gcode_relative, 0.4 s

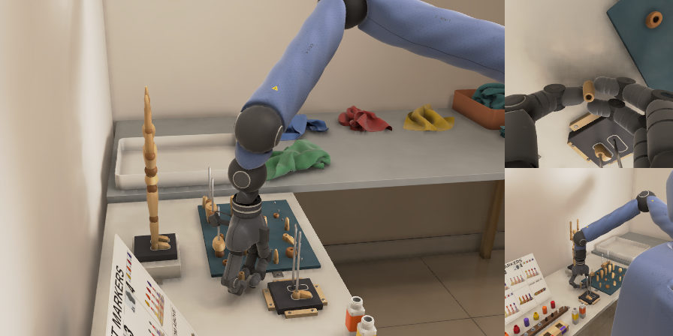R 739 52 11, 1 0 -100, -24 -97 0, 5, tips 0 -16 158, 15 15 160, -15 9 159. Camera 471 1027 709, 23 -89 -39, -97 -26 2

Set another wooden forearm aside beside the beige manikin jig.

G91 G1 X-0.4 Y-0.1 Z-14.7 A0.3 B-0.6 C-0.1 S0.0
